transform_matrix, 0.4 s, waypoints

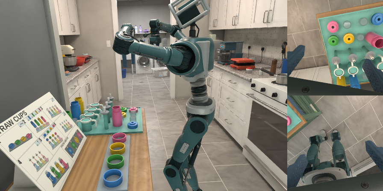R 316 -156 371, 0 0 -100, 0 -100 0, 110. L 397 128 338, 0 0 -100, 0 100 0, 110. Base. Camera -146 1265 522, 35 -89 -30, -93 -36 -3
right matrix: 1.000 -0.001 -0.003 0.316 -0.001 -1.000 0.002 -0.156 -0.003 -0.002 -1.000 0.371; gripper: 0.110
left matrix: -1.000 -0.001 -0.001 0.397 -0.001 1.000 0.000 0.128 0.001 0.000 -1.000 0.338; gripper: 0.110
base: 0.000 0.000 0.000

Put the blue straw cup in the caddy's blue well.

right matrix: 1.000 -0.001 -0.002 0.316 -0.001 -1.000 0.002 -0.156 -0.002 -0.002 -1.000 0.371
left matrix: -1.000 -0.001 0.000 0.397 -0.001 1.000 -0.001 0.128 0.000 -0.001 -1.000 0.339
base: 0.018 -0.021 -0.032
